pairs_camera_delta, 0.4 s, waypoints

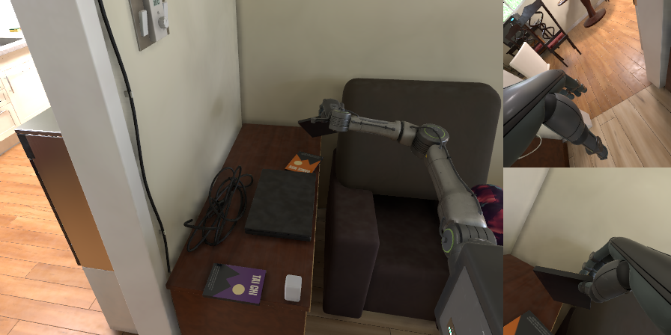R 326 -230 1568, -4 28 96, 8 -96 29, 8, tips 18 44 147, 28 69 149, 8 71 149, -12 51 66, -26 49 60. L -131 645 773, 3 83 56, 98 8 -18, 114, tips 18 13 147, 25 -124 148, 5 -125 149, -15 -125 145, -33 -123 122. Camera 1719, -3 -83 -56

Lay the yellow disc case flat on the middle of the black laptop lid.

R: position x=-59 y=+112 z=-56 rotation rx=+19.6 ry=-7.0 rz=-7.4 grip=-8 thumb thumb_x=+3 thumb_y=+38 thumb_z=-19 index index_x=-4 index_y=-19 index_z=-8 middle middle_x=-1 middle_y=-17 middle_z=-8 ring ring_x=+0 ring_y=+0 ring_z=+0 little little_x=+0 little_y=+0 little_z=+0 | L: position x=+0 y=-3 z=-1 rotation rx=+0.1 ry=+0.0 rz=+0.1
